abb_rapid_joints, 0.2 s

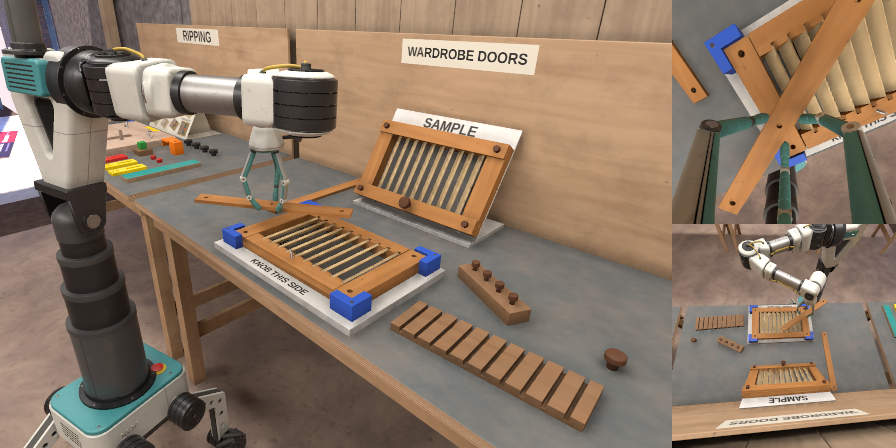R joints 96 85 -97 131 -93 86 27, 329 -310 109, 1 0 -100, -95 -32 -1, 50, tips 0 -33 201, 26 16 201, -26 16 201. Torso joints 319. Base. Camera -488 -1011 549, 77 48 -42, 53 -85 0
MoveAbsJ [96.4,85.4,-97.4,130.9,-93.2,86.2,27.0], vmax, fine, tool0;
g_MoveTo 49.7;
Set_thumb [0.0,-32.7,201.1];
Set_index [25.9,16.4,201.2];
Set_middle [-25.5,16.5,201.2];
Set_torso [319.2];
Set_base [0.0,0.0,0.0];

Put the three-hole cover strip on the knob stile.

MoveAbsJ [96.9,102.6,-96.3,133.8,-92.9,88.3,27.6], vmax, fine, tool0;
g_MoveTo 34.4;
Set_thumb [0.0,-26.7,200.2];
Set_index [26.2,12.4,200.9];
Set_middle [-25.8,12.4,200.9];
Set_torso [314.9];
Set_base [-0.1,0.0,0.0];
